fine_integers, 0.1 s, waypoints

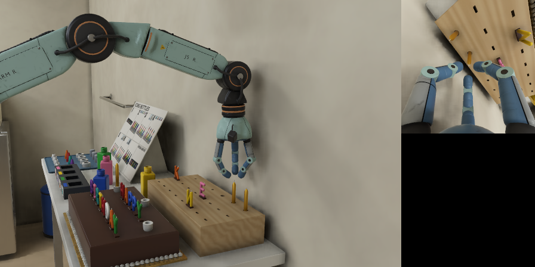R 675 -80 161, 6 1 -100, -47 88 -2, 22, tips 0 -19 146, 16 10 146, -17 9 146. Base. Camera 175 -924 433, 42 89 -17, 91 -42 2
67465,-8018,16071,-7387,29887,-111,2183,0,-1872,14635,1631,991,14613,-1654,921,14620,0,0,0

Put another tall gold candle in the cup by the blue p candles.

67338,-7992,11412,-7384,29873,-124,1739,0,-1472,14635,1331,791,14613,-1254,721,14620,16,49,5
